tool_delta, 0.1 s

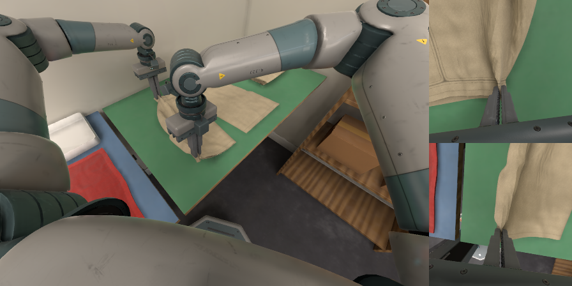R -61 413 256, -4 100 -7, 72 8 69, 4. L -291 473 630, -9 100 -1, -72 -7 -69, 5. Base. Head 14 54. Camera 520, 0 82 58, 100 0 0

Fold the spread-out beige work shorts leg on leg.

R500515469504498500496 L500494488496497501497 B500500500
